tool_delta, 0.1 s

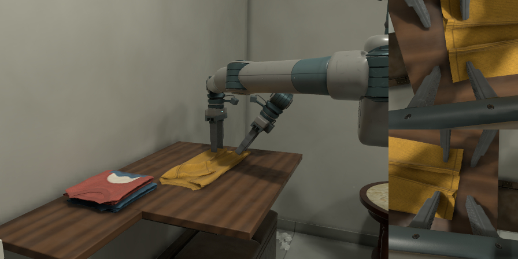R 185 384 1427, -54 82 20, 40 5 91, 55. L 91 388 1474, 2 100 -7, -43 -5 -90, 55. Base. Camera 403, 0 21 98, 100 1 0

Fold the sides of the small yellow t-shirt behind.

R499497503499500500493 L500504502501500500493 B500500500
